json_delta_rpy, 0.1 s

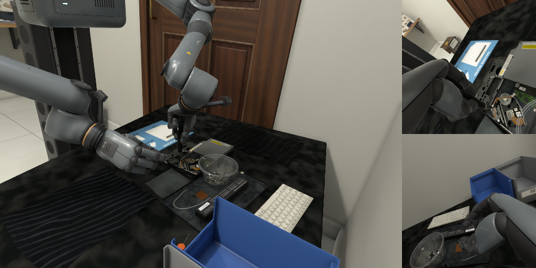R 515 -104 643, 30 81 -50, 94 -34 1, 8, tips 17 29 123, 25 64 125, 6 44 75, -13 40 67. L 454 57 617, -6 -4 -100, 89 -46 -4, 8, tips 17 -34 123, 24 -57 124, 6 -59 124, -14 -43 56. Base. Camera 883 -468 960, -50 74 -44, 81 59 7

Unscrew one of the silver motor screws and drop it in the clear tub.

{"left": {"position": {"x": -0.3, "y": -0.5, "z": 0.3}, "rotation": {"roll": 0.2, "pitch": 0.0, "yaw": 12.5}, "grip": 0.00}}
